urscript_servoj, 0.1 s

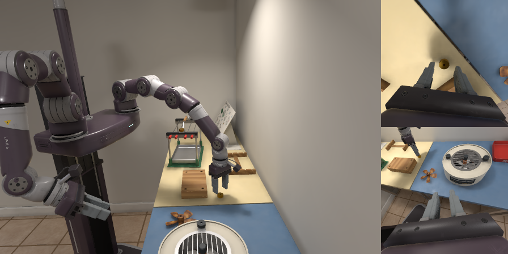R joints 64 22 56 90 -112 -53 -167, 331 -363 217, 58 50 -64, 65 -76 0, 26. L joints -10 80 14 44 0 41 155, 568 91 51, -1 1 -100, -57 -82 0, 48. Torso joints 855. Base. Camera 773 -790 631, -34 89 -30, 94 34 -5
servoj([1.1129, 0.3925, 0.9746, 1.5792, -1.9605, -0.9326, -2.9109]) # right
rq_move(184) # right
servoj([-0.1803, 1.4044, 0.2489, 0.7730, 0.0019, 0.7230, 2.7120]) # left
rq_move(125) # left
set_torso([0.855])
set_base([0.000, 0.000, 0.0000])

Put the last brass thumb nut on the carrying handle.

servoj([1.1136, 0.4030, 0.9704, 1.5698, -1.9642, -0.9350, -2.9049]) # right
servoj([-0.1839, 1.4118, 0.2435, 0.7653, 0.0004, 0.7297, 2.7167]) # left
set_base([0.000, 0.001, -0.0001])
